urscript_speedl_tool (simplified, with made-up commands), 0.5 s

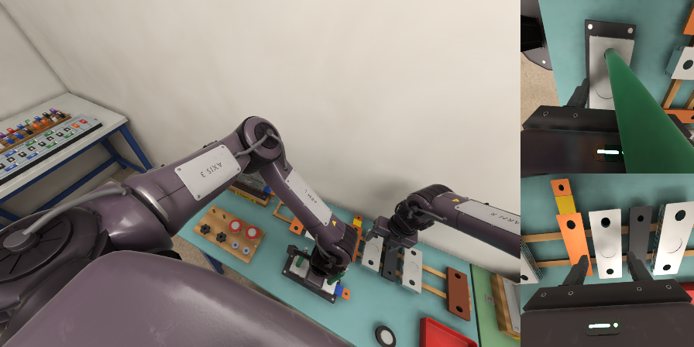R 420 691 251, 0 100 0, 88 0 -48, 65. L 173 719 160, 3 100 5, 49 -6 87, 56. Base. Camera 778, 0 77 64, 100 0 0

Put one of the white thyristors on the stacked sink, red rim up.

right: speedl(in_tool([0.000, 0.000, 0.000, 0.00, 0.00, 0.00]), a=5)
right: rq_move(105)
left: speedl(in_tool([0.001, 0.001, -0.013, 0.00, 0.00, 0.00]), a=5)
left: rq_move(98)
set_base([0.000, 0.000, 0.000])
